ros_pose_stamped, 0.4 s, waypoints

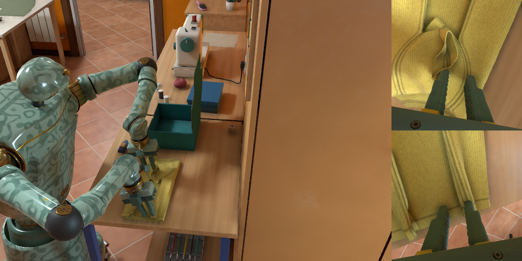R 533 -79 26, 30 2 -95, 95 9 30, 22. L 465 148 35, 18 4 -98, -98 -7 -18, 22. Base. Camera 893 -945 1026, -17 80 -58, 98 21 0
right_pose: {position: {x: 0.5331, y: -0.0793, z: 0.0259}, orientation: {x: 0.668, y: 0.729, z: 0.107, w: 0.105}}
right_gripper: {position: 0.0216}
left_pose: {position: {x: 0.4647, y: 0.1483, z: 0.0346}, orientation: {x: -0.731, y: 0.676, z: -0.051, w: 0.078}}
left_gripper: {position: 0.0224}
base: {forward: 0.0000, left: 0.0000, turn_left: 0.000}

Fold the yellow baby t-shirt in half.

right_pose: {position: {x: 0.5127, y: -0.0807, z: 0.0254}, orientation: {x: 0.674, y: 0.737, z: 0.033, w: 0.034}}
left_pose: {position: {x: 0.4379, y: 0.1468, z: 0.0356}, orientation: {x: -0.734, y: 0.679, z: -0.013, w: 0.011}}
base: {forward: 0.0000, left: -0.0002, turn_left: 0.000}
